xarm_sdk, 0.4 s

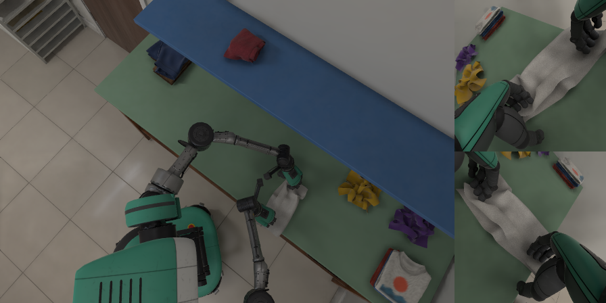R 471 133 20, -10 7 -99, 82 -57 -12, 51, tips 15 14 125, 21 80 125, 4 80 125, -12 80 122, -28 82 109. L 606 251 21, -7 11 -99, -54 83 13, 51, tips 15 -14 125, 20 -80 125, 4 -79 126, -13 -80 122, -27 -82 109. Base. Camera 312 106 1219, 5 27 -96, 98 -19 0
right.set_servo_cartesian([471.0, 132.6, 19.7, -173.3, 0.0, 55.2])
right.set_gripper_position(451)
right.move_thumb(15.1, 14.0, 124.6)
right.move_index(21.4, 79.8, 125.2)
right.move_middle(3.6, 80.1, 125.1)
right.move_ring(-12.2, 80.4, 121.6)
right.move_little(-28.0, 81.8, 109.4)
left.set_servo_cartesian([606.4, 250.9, 20.5, 172.8, 0.0, -146.9])
left.set_gripper_position(449)
left.move_thumb(15.2, -13.9, 124.8)
left.move_index(20.5, -79.9, 125.4)
left.move_middle(4.0, -79.3, 125.5)
left.move_ring(-12.8, -80.4, 121.8)
left.move_little(-27.5, -82.1, 109.2)
base.move(0.0, 0.0, 0.0)

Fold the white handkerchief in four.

right.set_servo_cartesian([460.4, 144.8, 19.4, -173.3, 0.1, 55.2])
right.set_gripper_position(449)
right.move_thumb(14.9, 14.2, 124.3)
right.move_index(21.5, 79.6, 125.2)
right.move_middle(4.7, 79.1, 126.0)
right.move_little(-27.9, 81.9, 109.3)
left.set_servo_cartesian([596.1, 263.0, 19.3, 172.8, 0.0, -146.9])
left.set_gripper_position(448)
left.move_thumb(15.3, -14.0, 124.8)
left.move_index(21.5, -79.1, 125.4)
left.move_middle(3.7, -79.4, 124.8)
left.move_ring(-12.7, -80.6, 121.7)
left.move_little(-27.8, -82.4, 109.6)
base.move(-0.1, 0.1, 0.0)
